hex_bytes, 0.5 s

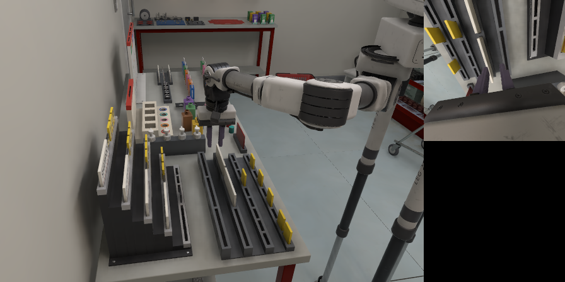R 24 536 880, -1 100 0, -99 -1 -17, 24. Base. Camera 656, 1 52 86, 100 -3 0

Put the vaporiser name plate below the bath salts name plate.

7F874395E800800800C84800800800
